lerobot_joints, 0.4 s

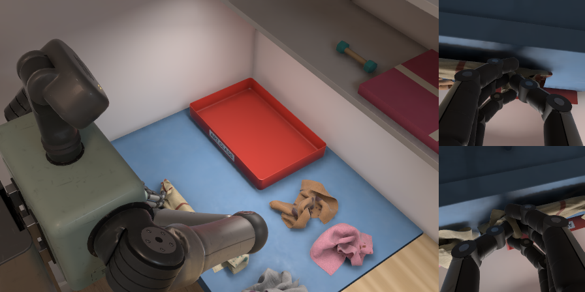R joints 56 -5 -127 98 -38 -85 83, 337 114 38, 69 22 -69, -8 97 23, 0, tips 0 -6 143, 23 1 145, 0 11 148, -23 -1 145. L joints 34 56 -127 116 73 -44 -38, 347 262 37, 74 -2 -67, 1 100 -3, 0, tips 0 6 144, 23 -1 145, 0 -11 148, -23 1 144. Torso joints 871. Base. Camera -90 -664 1349, 41 55 -73, 81 -59 1
{"right_j1.pos": 55.6, "right_j2.pos": -4.7, "right_j3.pos": -126.7, "right_j4.pos": 98.5, "right_j5.pos": -38.4, "right_j6.pos": -84.9, "right_j7.pos": 82.7, "right_grip.pos": 0, "right_thumb_x.pos": 0.0, "right_thumb_y.pos": -5.6, "right_thumb_z.pos": 142.6, "right_index_x.pos": 23.0, "right_index_y.pos": 1.1, "right_index_z.pos": 144.7, "right_middle_x.pos": 0.0, "right_middle_y.pos": 11.1, "right_middle_z.pos": 148.0, "right_ring_x.pos": -23.0, "right_ring_y.pos": -0.7, "right_ring_z.pos": 144.7, "left_j1.pos": 33.7, "left_j2.pos": 55.5, "left_j3.pos": -127.1, "left_j4.pos": 116.1, "left_j5.pos": 72.6, "left_j6.pos": -43.9, "left_j7.pos": -38.2, "left_grip.pos": 0, "left_thumb_x.pos": 0.0, "left_thumb_y.pos": 6.1, "left_thumb_z.pos": 143.5, "left_index_x.pos": 23.0, "left_index_y.pos": -1.4, "left_index_z.pos": 144.6, "left_middle_x.pos": 0.0, "left_middle_y.pos": -10.7, "left_middle_z.pos": 148.0, "left_ring_x.pos": -23.0, "left_ring_y.pos": 0.7, "left_ring_z.pos": 144.4, "t1.pos": 871.4, "forward.pos": 0.0, "left.pos": 0.0, "turn_left.pos": 0.0}

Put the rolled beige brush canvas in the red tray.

{"right_j1.pos": 55.9, "right_j2.pos": -4.5, "right_j3.pos": -127.1, "right_j4.pos": 98.9, "right_j5.pos": -38.2, "right_j6.pos": -84.9, "right_j7.pos": 83.0, "right_grip.pos": 21, "right_thumb_x.pos": 0.0, "right_thumb_y.pos": -23.7, "right_thumb_z.pos": 144.8, "right_index_x.pos": 23.0, "right_index_y.pos": 20.8, "right_index_z.pos": 146.4, "right_middle_x.pos": 0.0, "right_middle_y.pos": 21.6, "right_middle_z.pos": 146.3, "right_ring_x.pos": -23.0, "right_ring_y.pos": 20.5, "right_ring_z.pos": 146.1, "left_j1.pos": 30.6, "left_j2.pos": 57.2, "left_j3.pos": -122.8, "left_j4.pos": 116.2, "left_j5.pos": 70.0, "left_j6.pos": -42.6, "left_j7.pos": -38.4, "left_grip.pos": 21, "left_thumb_x.pos": 0.0, "left_thumb_y.pos": 23.2, "left_thumb_z.pos": 144.6, "left_index_x.pos": 23.0, "left_index_y.pos": -21.0, "left_index_z.pos": 146.2, "left_middle_x.pos": 0.0, "left_middle_y.pos": -21.7, "left_middle_z.pos": 146.3, "left_ring_x.pos": -23.0, "left_ring_y.pos": -21.3, "left_ring_z.pos": 146.2, "t1.pos": 871.1, "forward.pos": 0.0, "left.pos": -0.2, "turn_left.pos": 0.0}
